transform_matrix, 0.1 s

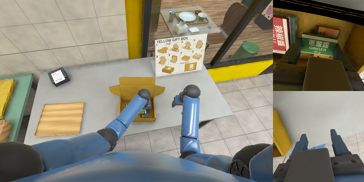R 457 -271 907, 14 0 -99, 0 -100 0, 60. L 459 -41 810, 0 0 -100, -1 -100 0, 79. Base. Camera 98 1 1683, 51 0 -86, 1 -100 0
right matrix: 0.990 0.001 0.138 0.457 0.001 -1.000 0.000 -0.271 0.138 0.000 -0.990 0.907; gripper: 0.060
left matrix: 1.000 -0.005 -0.001 0.459 -0.005 -1.000 0.000 -0.041 -0.001 0.000 -1.000 0.810; gripper: 0.079
base: 0.000 0.000 0.000

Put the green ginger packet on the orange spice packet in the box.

left matrix: 1.000 -0.005 0.002 0.459 -0.005 -1.000 -0.001 -0.040 0.002 0.001 -1.000 0.810; gripper: 0.091
